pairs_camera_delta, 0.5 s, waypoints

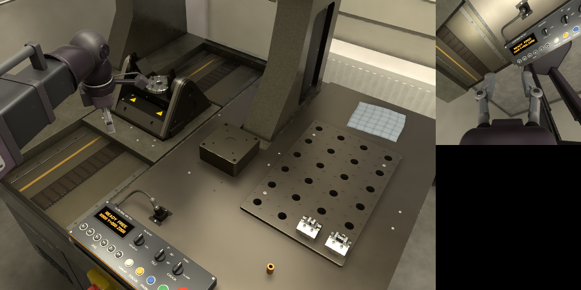R -256 -51 858, -1 72 69, 37 64 -67, 38. Camera 1737, 0 -73 -69

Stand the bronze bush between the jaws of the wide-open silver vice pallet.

position x=+169 y=+64 z=-67 rotation rx=+0.2 ry=-10.3 rz=-9.7
